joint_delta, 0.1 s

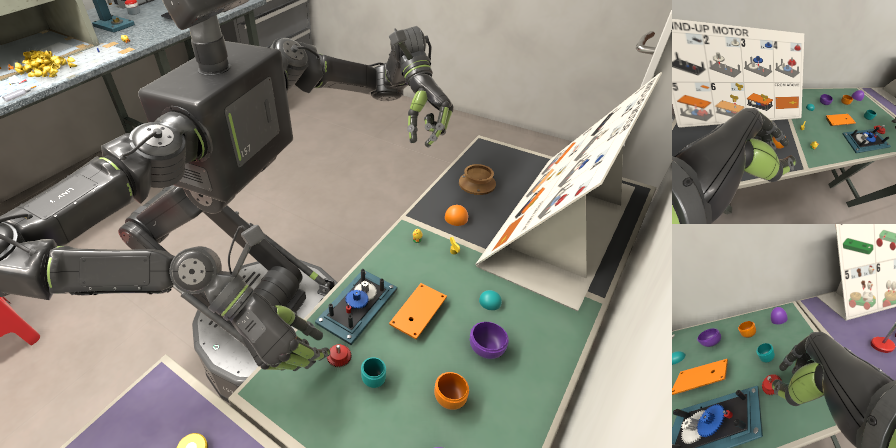R joints 68 97 -75 129 -135 40 -69, 455 -358 57, 45 51 -73, 75 -66 1, 8, tips 15 31 124, 15 63 125, 6 44 74, -9 40 66, -21 39 59. L joints 50 49 -24 126 74 -78 68, 440 119 153, -4 -68 -73, -100 7 -1, 8, tips 15 -31 124, 15 -64 126, 6 -44 74, -10 -40 66, -22 -39 60. Torso joints 259. Camera 709 -695 683, -39 64 -67, 88 47 -6

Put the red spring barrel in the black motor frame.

R486452483490426515560501t500501500i500500500m500500500r500501500l500500500 L500500500500500500500501t500500500i500500500m500500500r500500499l500500500
